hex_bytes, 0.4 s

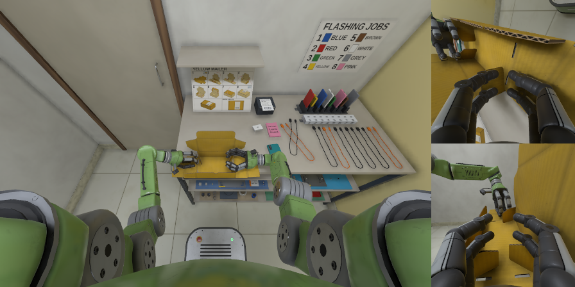R 68 720 383, -100 7 5, 5 -1 100, 35, tips 19 -25 146, 18 26 147, -18 25 147, -18 -25 147. L -122 770 398, 75 64 18, -62 77 -15, 15, tips 19 16 146, 18 -15 147, -18 -17 147, -18 15 146. Base. Head 0 56. Camera 805, 0 83 56, 100 0 0

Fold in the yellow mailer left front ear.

7FE80780A800800800BB0800800800800800800800800800800800800986A605298049E3997E0E8008008008008008008008137FE800800800800800800800800
